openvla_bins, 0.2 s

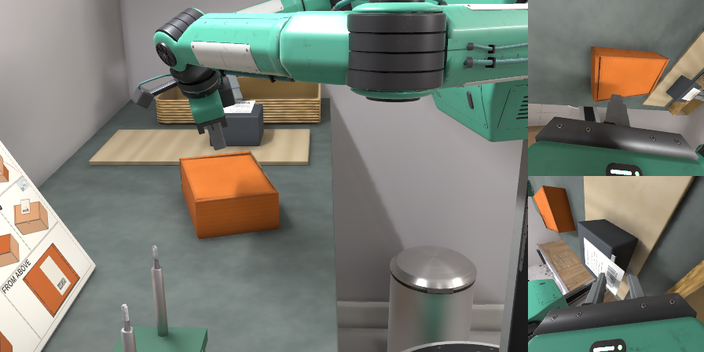R -73 -189 1673, 32 88 -35, -28 44 85, 38. L -77 -59 1119, 17 67 72, -22 -69 69, 0. Base. Camera 518, -3 -93 -36

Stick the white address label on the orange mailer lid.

128 126 127 128 128 128 0 128 128 128 128 128 128 0 128 128 128
